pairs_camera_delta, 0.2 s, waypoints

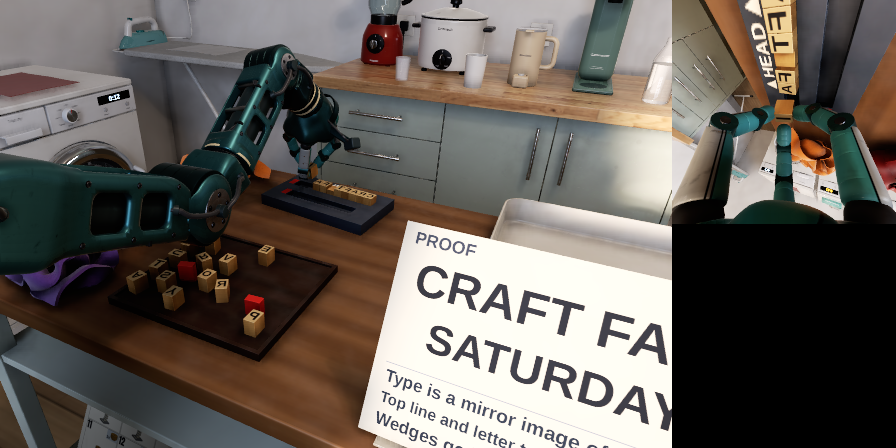R -55 -116 931, -10 57 82, -93 24 -28, 19, tips 0 -20 153, 18 10 152, -11 6 150. Base. Camera 406, 2 -88 -47

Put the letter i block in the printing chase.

position x=+0 y=+4 z=+3 rotation rx=+0.2 ry=-0.2 rz=-0.6 grip=-14 thumb thumb_x=+0 thumb_y=+4 thumb_z=-1 index index_x=-6 index_y=-4 index_z=-2 middle middle_x=-1 middle_y=+0 middle_z=+0 | base forward=+0 left=+0 turn_left=+0.0
